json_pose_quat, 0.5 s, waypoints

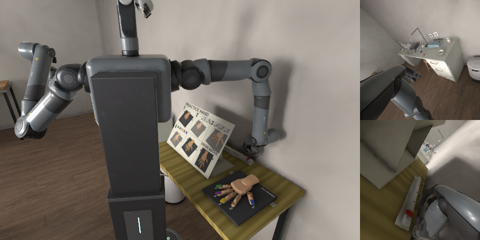R 207 -622 52, 13 -19 -97, 92 38 5, 12, tips 17 27 107, 26 66 109, 6 44 75, -13 40 67. L 374 450 440, 0 0 -100, -100 0 0, 96, tips 17 13 122, 29 -106 123, 6 -107 125, -18 -107 121. Base. Camera -716 -105 716, 91 -9 -42, -10 -99 0
{"right": {"position": [0.207, -0.622, 0.052], "rotation": [0.110, 0.555, 0.824, -0.041], "gripper": 0.012, "thumb": [0.017, 0.027, 0.107], "index": [0.026, 0.066, 0.109], "middle": [0.006, 0.044, 0.075], "ring": [-0.013, 0.040, 0.067]}, "left": {"position": [0.374, 0.450, 0.440], "rotation": [0.000, 0.707, -0.707, 0.000], "gripper": 0.096, "thumb": [0.017, 0.013, 0.122], "index": [0.029, -0.106, 0.123], "middle": [0.006, -0.107, 0.125], "ring": [-0.018, -0.107, 0.121]}, "base": [0.000, 0.000, 0.000]}

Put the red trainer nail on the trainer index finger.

{"right": {"position": [0.207, -0.621, 0.019], "rotation": [0.109, 0.533, 0.838, -0.043], "thumb": [0.017, 0.026, 0.107], "index": [0.026, 0.067, 0.109], "middle": [0.006, 0.044, 0.074], "ring": [-0.013, 0.040, 0.066]}}
